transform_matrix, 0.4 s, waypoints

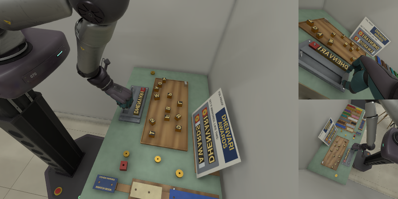R 343 132 72, 0 0 -100, 100 5 0, 11, tips 15 27 124, 15 63 126, 7 44 67, -10 41 59, -22 40 54. Base. Camera 546 -294 610, -14 67 -73, 98 22 1
matrix: -0.053 0.999 0.003 0.343 0.999 0.053 -0.003 0.132 -0.003 0.003 -1.000 0.072; gripper: 0.011; thumb: 0.015 0.027 0.124; index: 0.015 0.063 0.126; middle: 0.007 0.044 0.067; ring: -0.010 0.041 0.059; little: -0.022 0.040 0.054
base: 0.000 0.000 0.000

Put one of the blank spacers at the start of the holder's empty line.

matrix: -0.056 0.998 0.002 0.339 0.998 0.056 -0.002 0.133 -0.002 0.002 -1.000 0.066; gripper: 0.000; thumb: 0.016 0.034 0.123; index: 0.016 0.056 0.124; middle: 0.006 0.044 0.067; ring: -0.010 0.041 0.060; little: -0.021 0.040 0.054
